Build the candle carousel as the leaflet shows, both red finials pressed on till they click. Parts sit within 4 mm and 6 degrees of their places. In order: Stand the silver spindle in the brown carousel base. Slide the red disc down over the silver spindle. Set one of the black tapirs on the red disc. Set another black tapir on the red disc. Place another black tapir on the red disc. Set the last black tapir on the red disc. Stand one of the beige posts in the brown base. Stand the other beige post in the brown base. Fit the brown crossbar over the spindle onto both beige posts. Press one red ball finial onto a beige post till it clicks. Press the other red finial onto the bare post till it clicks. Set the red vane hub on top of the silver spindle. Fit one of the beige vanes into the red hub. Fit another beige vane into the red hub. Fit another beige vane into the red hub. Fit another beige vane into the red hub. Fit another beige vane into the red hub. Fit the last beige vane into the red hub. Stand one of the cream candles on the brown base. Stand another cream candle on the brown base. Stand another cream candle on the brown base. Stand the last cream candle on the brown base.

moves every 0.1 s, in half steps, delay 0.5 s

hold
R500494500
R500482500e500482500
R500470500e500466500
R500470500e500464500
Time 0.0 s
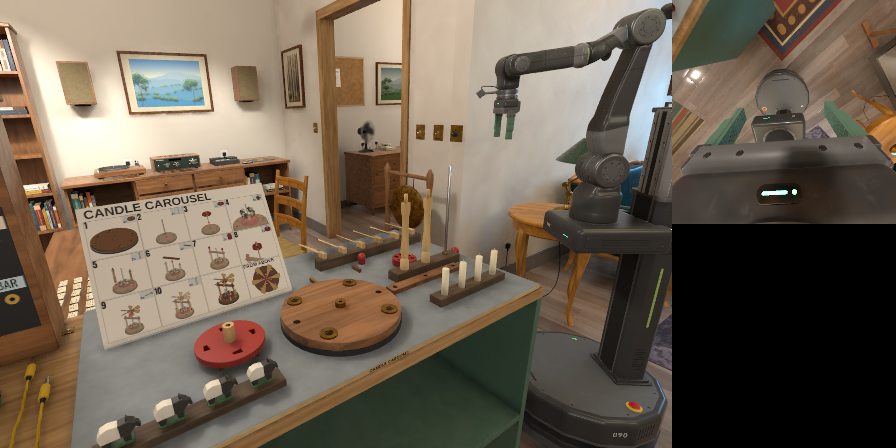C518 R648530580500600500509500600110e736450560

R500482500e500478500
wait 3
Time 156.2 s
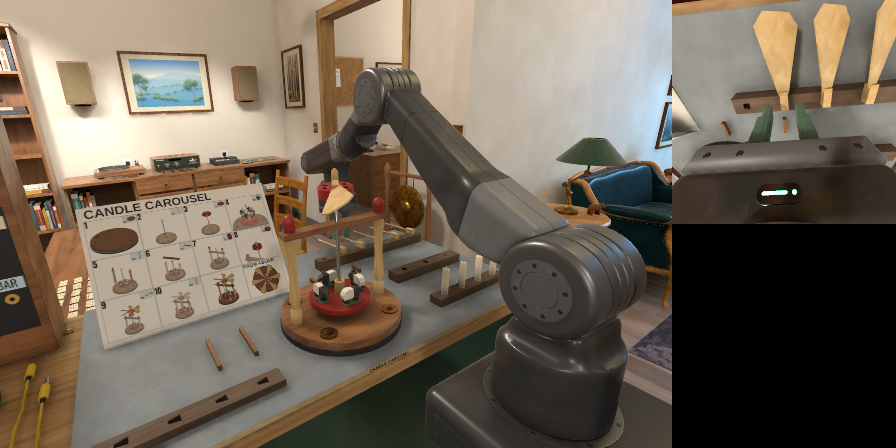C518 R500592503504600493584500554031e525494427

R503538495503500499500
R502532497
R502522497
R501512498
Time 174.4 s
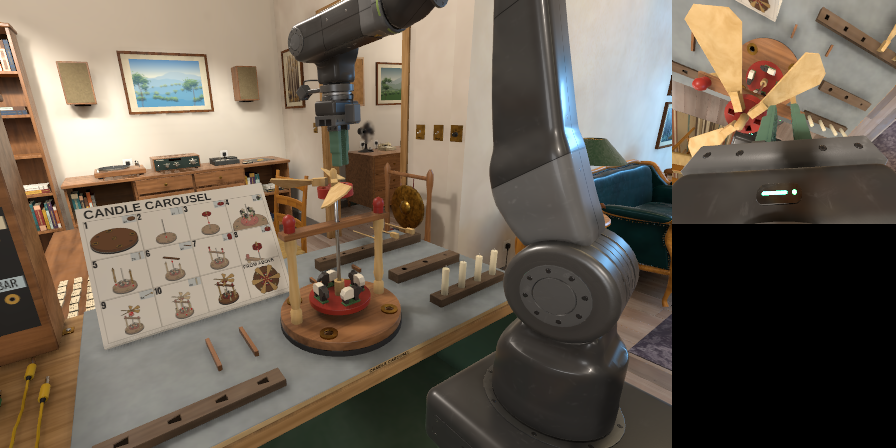C518 R505529447501600499548500588019e550448371

R534562574501518498500
R532564570501520498503
R530566569499522497500
R525568568499522497500
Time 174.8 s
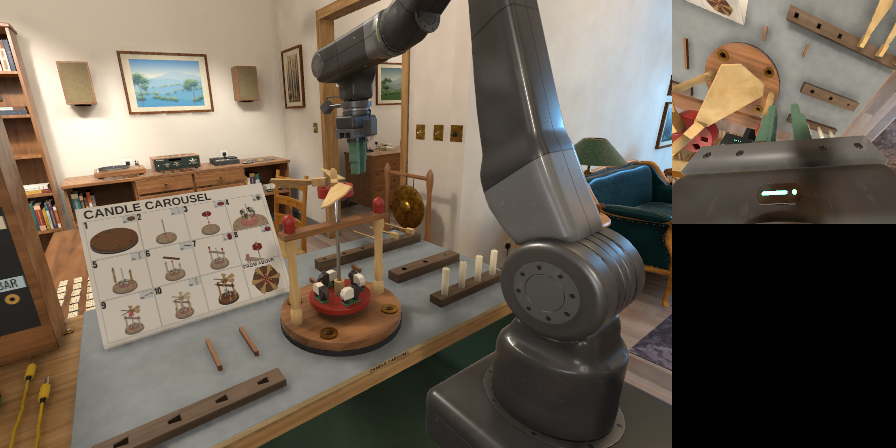C518 R515539465502600497555501583024e547453385

R523570569499520497500
R523570569498520499500
R520570569500518500500
R519570571501516498500
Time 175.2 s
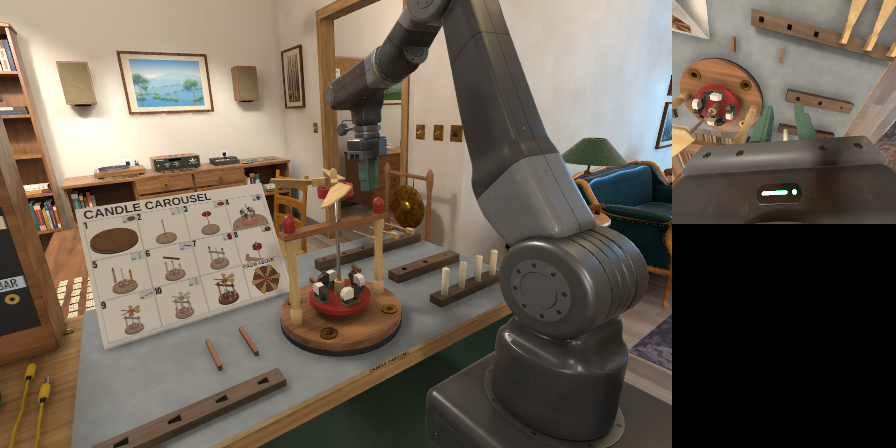C518 R522554482503600496567501574029e544461401

R516568572501514498500
R514568571500512500500
R510566570500508500500
R507558564500506500500
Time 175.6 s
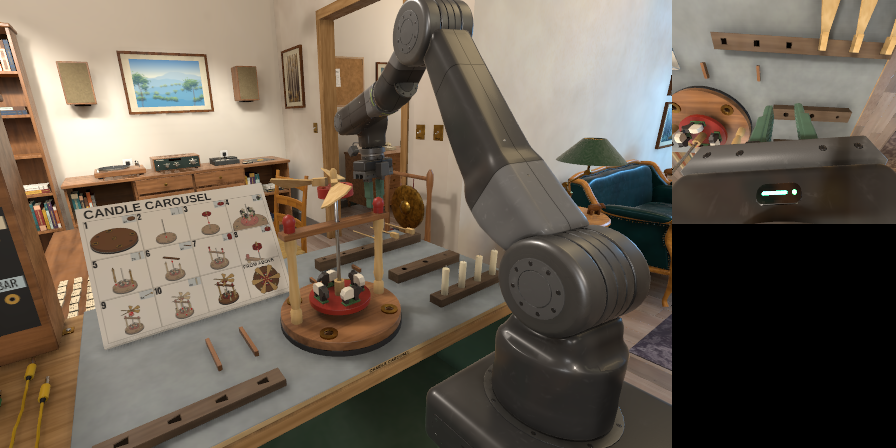C518 R526570498504600494578501563029e542474418

R504546550
R500528531
R500510512
hold
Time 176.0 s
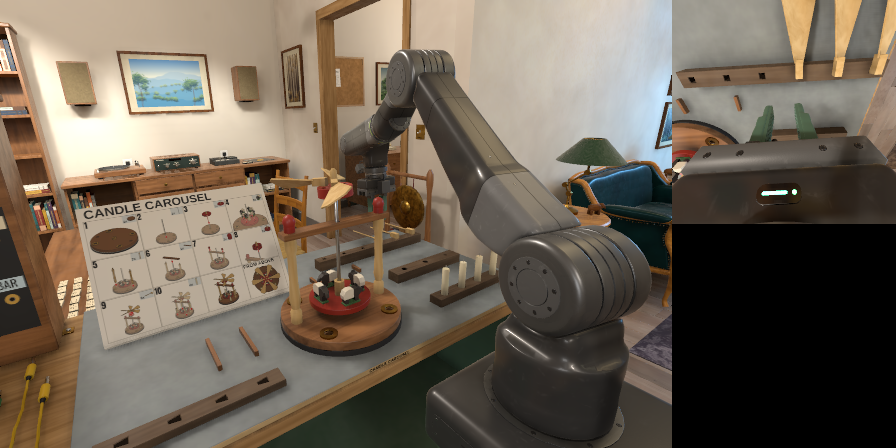C518 R530585514504600493583501555029e540492433

hold
hold
hold
hold
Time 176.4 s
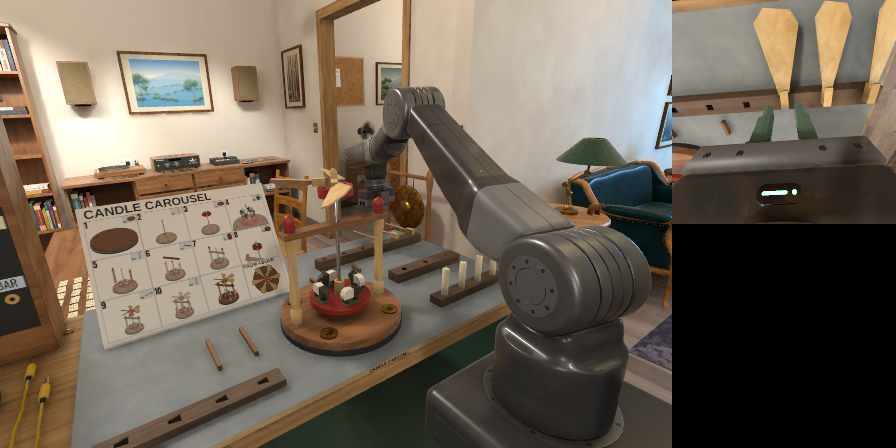C518 R530593522504600493584501554029e540503439

R498498496
hold
hold
R499498497
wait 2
R499512497501500498500
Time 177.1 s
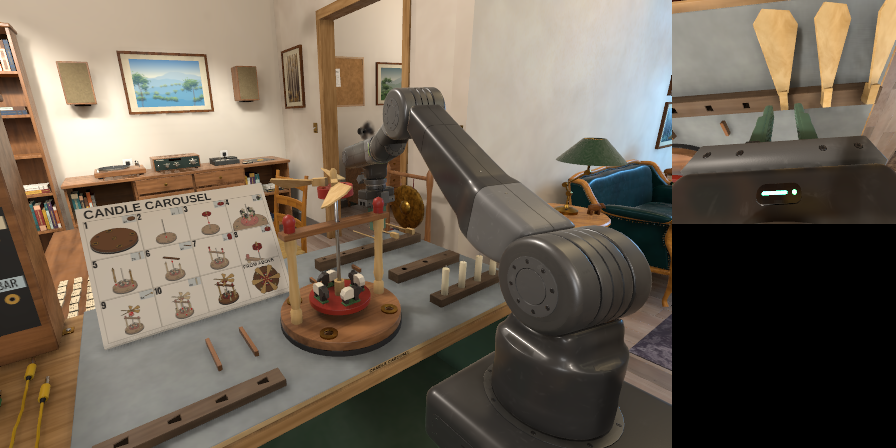C518 R530592522504600493584501554029e540502439

R502528497503500499500
R502534497
R503532495
R500526496
R500518496501500498471
R501508498
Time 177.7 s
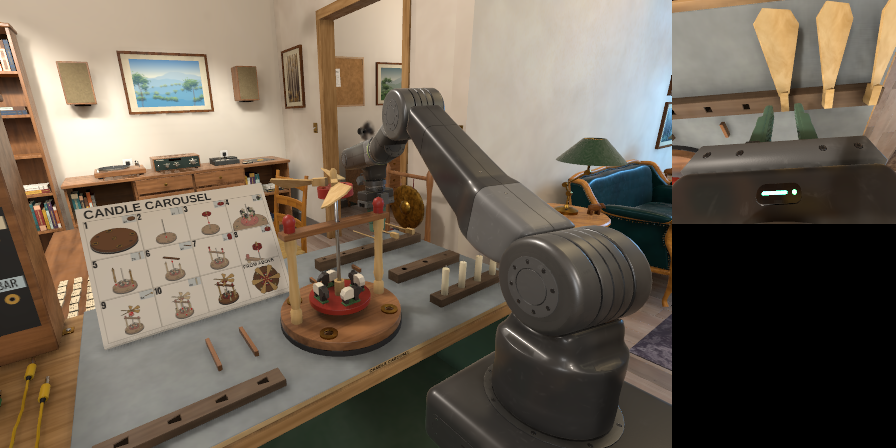C518 R530596522504600494584500554029e539503439

hold
hold
hold
hold
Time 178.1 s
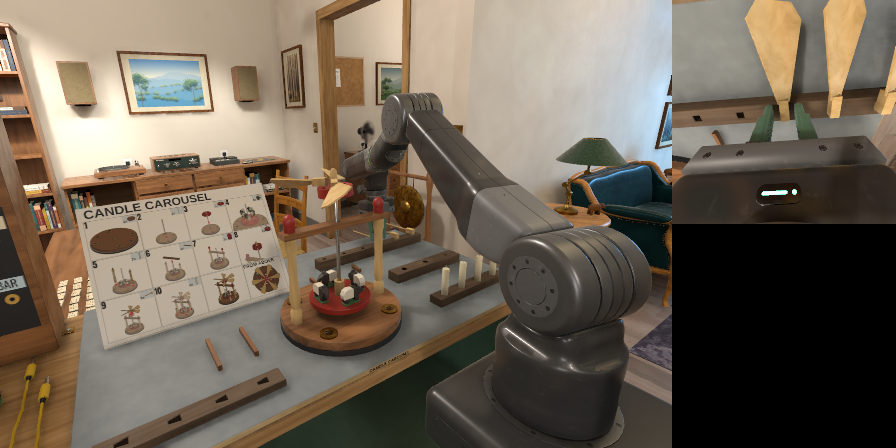C518 R530602521504600494584499554029e539505440

R499496497
R499486497
R499474497
R498468496
R496464495500502500500
R490452475500510500500
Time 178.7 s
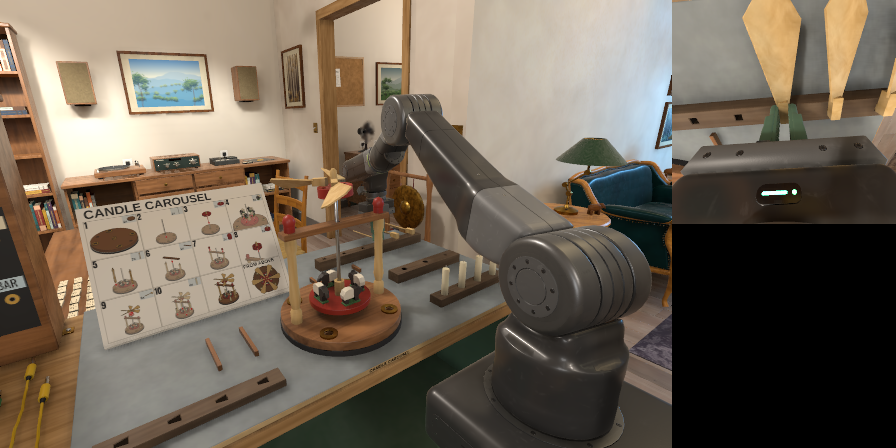C518 R530602521505600494584499554012e539506440

R481440448500518500500
R475434427502526501500
R474434417500534500500
R476436411500544500500
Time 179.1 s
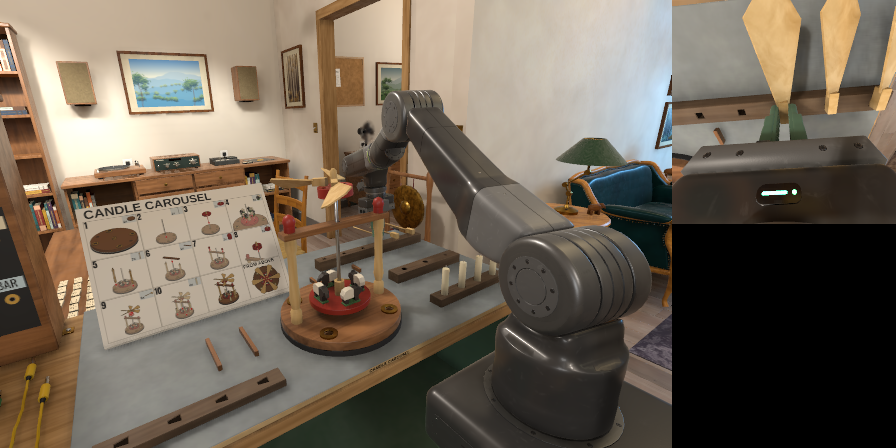C518 R530597521505600495584499554012e539502439

R477438410500550500500
R479436411500560500500
R479436413500568500500
R481438417502572501500
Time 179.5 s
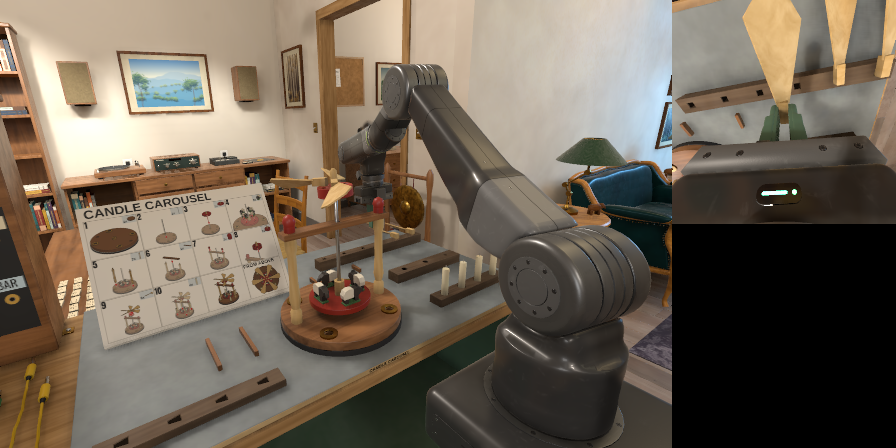C518 R526584510503600495592499540012e539485427

R484442421502576501500
R486444425500578500500
R488446429500578500500
R489448431500576500500
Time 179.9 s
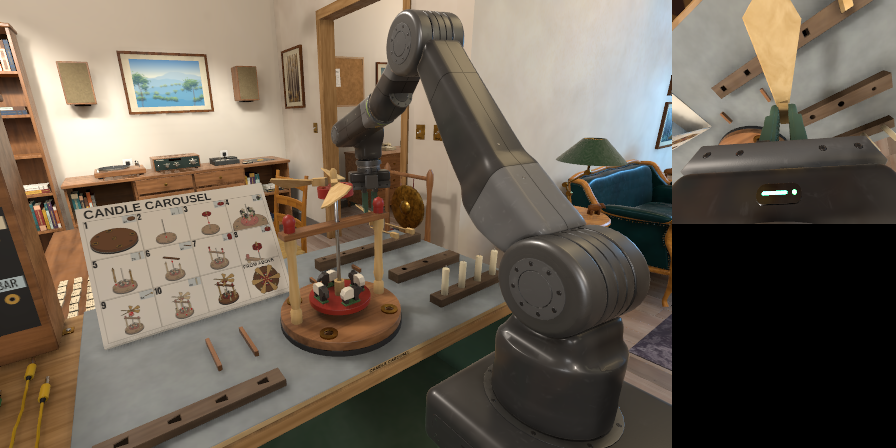C518 R521570490501600495600499499012e540469410

R489446431500576500500
R490444430501578498500
R491442428501578498500
R492440424500576500500
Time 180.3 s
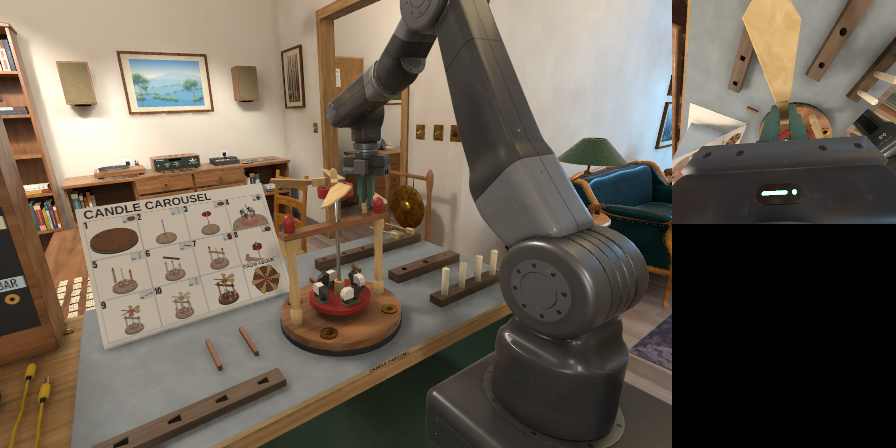C518 R517558473498600496583500444012e544457394

R490438418500576500500
R491436414498570499500
R487438412498562499500
R481452410498554499500
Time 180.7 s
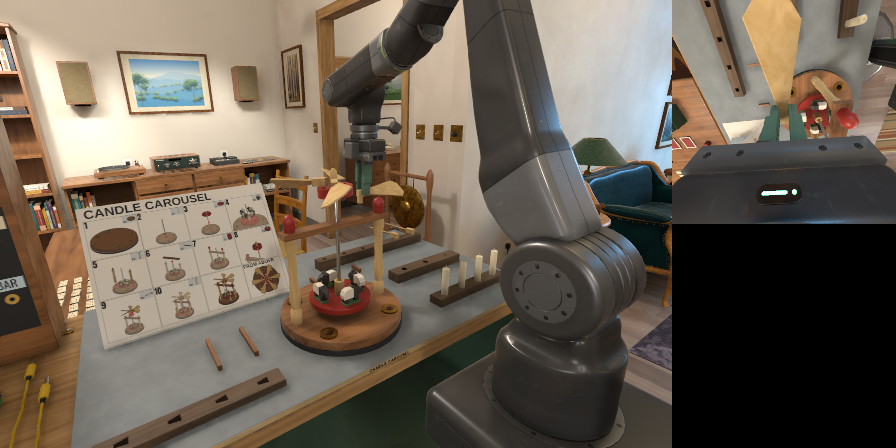C518 R514546458497600499538500408012e550450378

R475466408500544500500
R473486423500532500500
R477504443498522499500
R486508470498512499500
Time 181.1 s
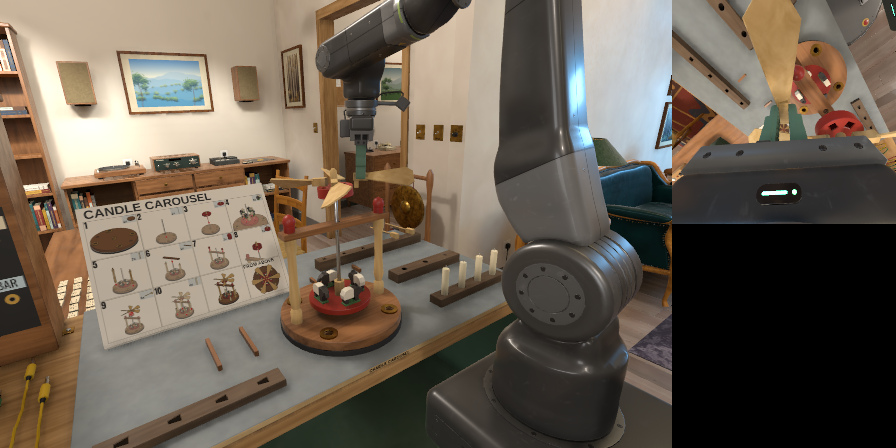C518 R512532440497600501485500401012e558445362

hold
hold
hold
hold
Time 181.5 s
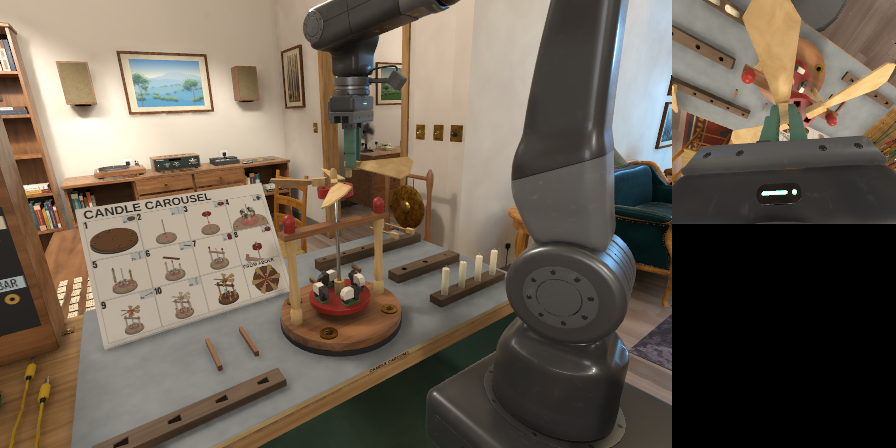C518 R507527422498600502456501410012e565443353

hold
R502500501
hold
hold
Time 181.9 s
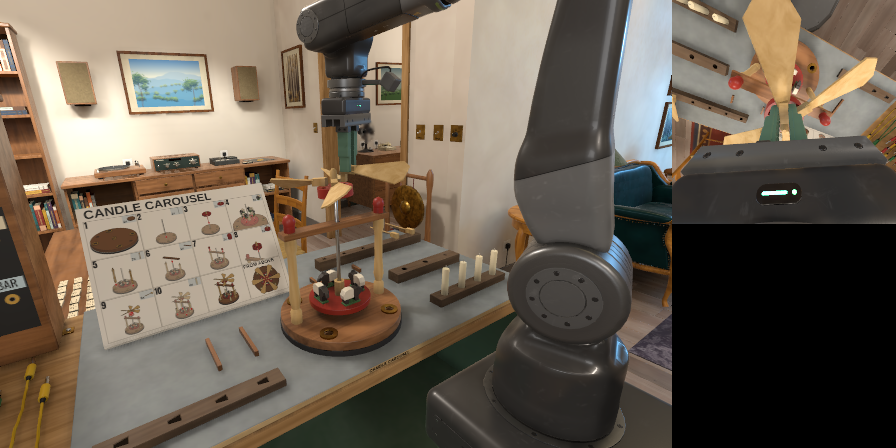C518 R505528420499600501453500412012e565443352

R500500500
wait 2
R503504499501500503500
R504508500502500504500
R506508499503500502500
R504510498503500502500
R501510498
R502512501
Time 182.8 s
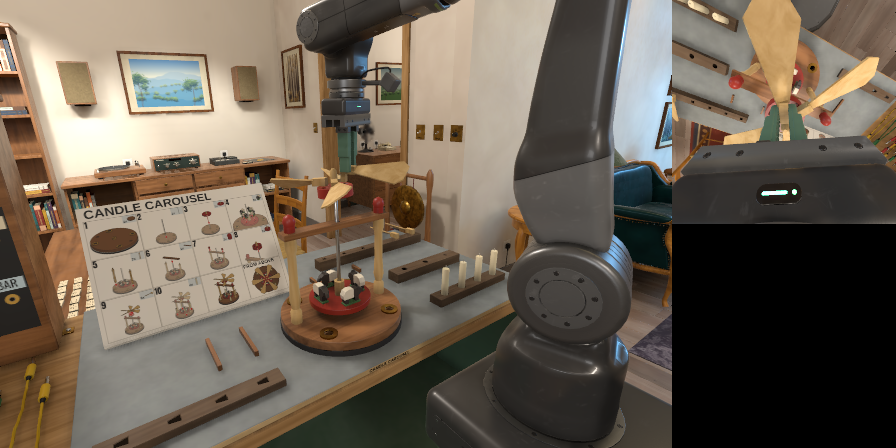C518 R505528420498600501453500412012e565443352

R502516501
R500516500
R501518498
R501518498
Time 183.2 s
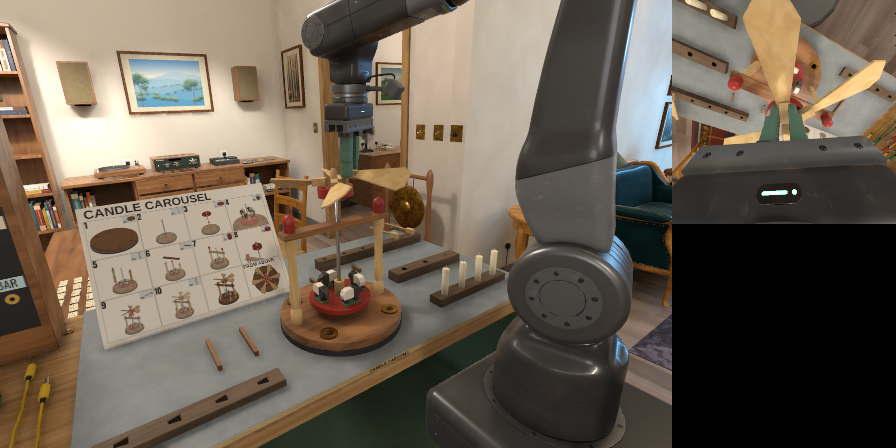C518 R506530420496600504453501412012e566443352

R500510500
hold
R502506501
hold
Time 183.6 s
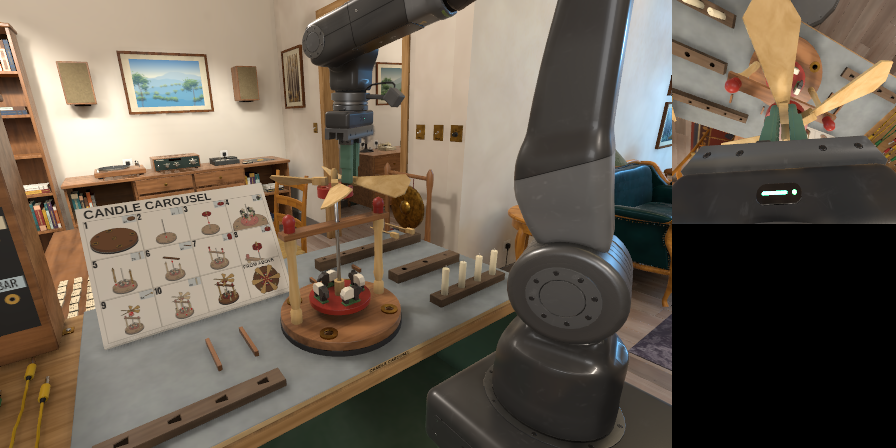C518 R506534420496600503453501412012e565443352

R501506498
hold
R500504500
R502502501498500499510
R502500501498500499507
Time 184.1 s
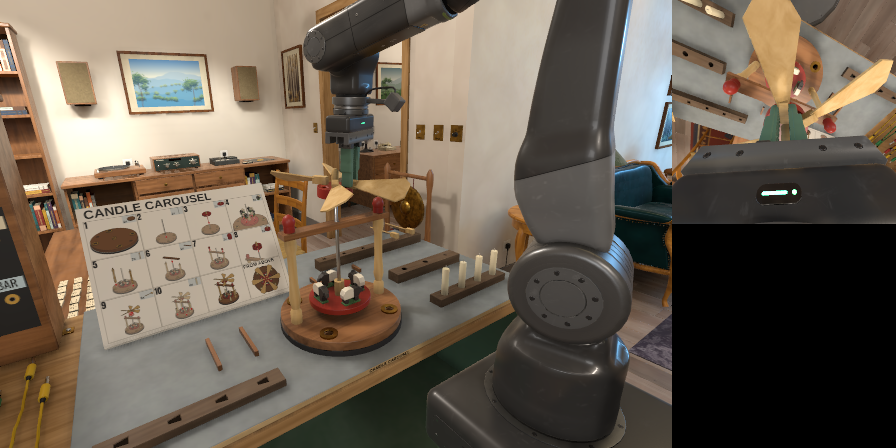C518 R506535420495600504453501412012e565443353

hold
hold
hold
R501488498
R503472499
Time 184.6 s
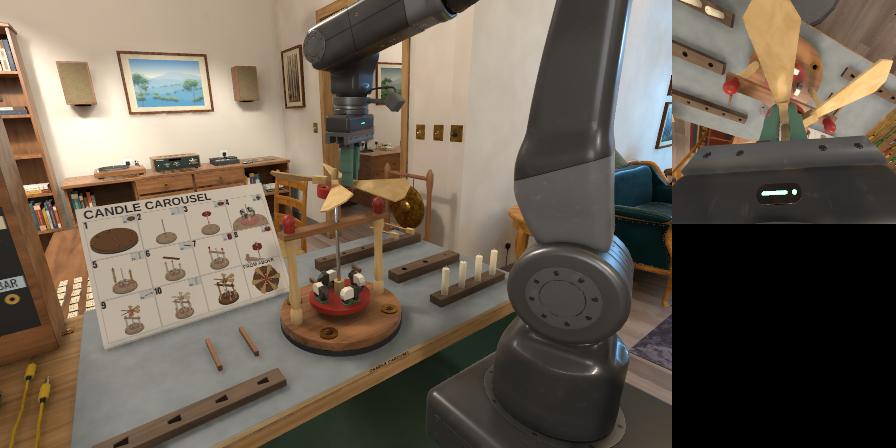C518 R506535420496600503453501412012e565443353

R508470514500494500500
R513480539500486500500
R520498565501478498500
R525516584499472497500
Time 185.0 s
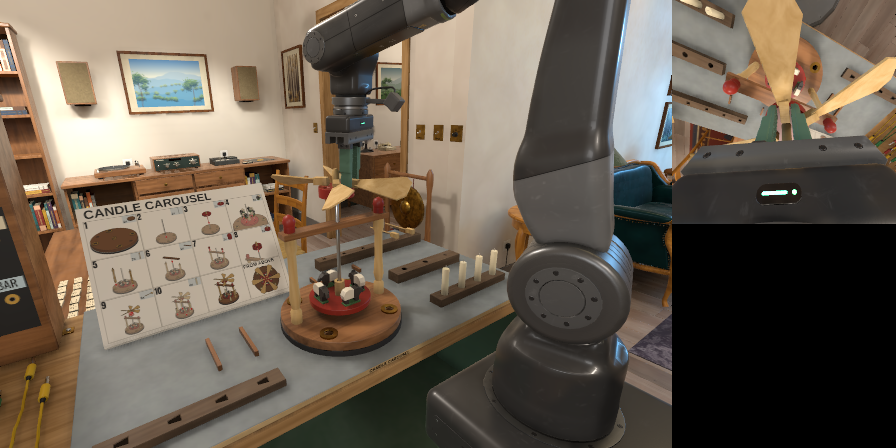C518 R506534420496600503453501412019e565443353

R529532592499464497500
R529542592501456498503
R530546588501448498500
R529552585500440496504
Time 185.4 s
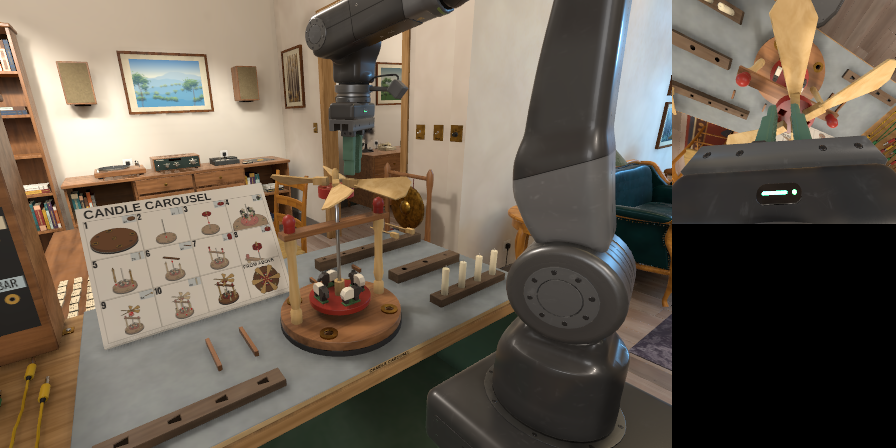C518 R509530428496600503462501407019e563444355

R528554582500434496500
R525554580502428497500
R526552575504426498500
R525552568505426496504
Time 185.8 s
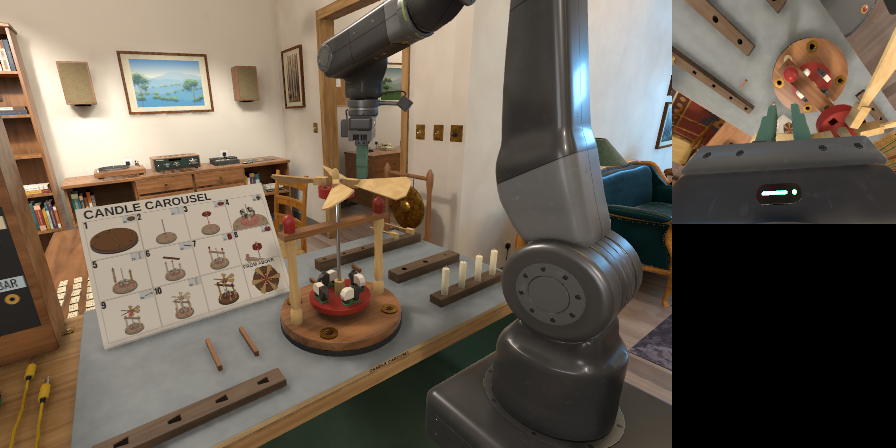C518 R515538448497600501494501400020e554447370

R524550567505426496500
R524548567504426498500
R524548567504426498500
R525550568505424496503
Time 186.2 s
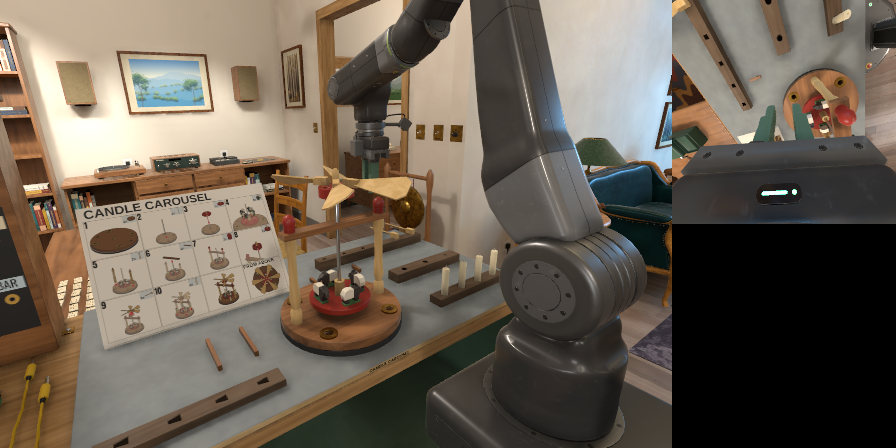C518 R521551467499600501546501411023e548453387

R526552571505426496500
R526554575506426499500
R528556579504430500500
R530554580504436500500
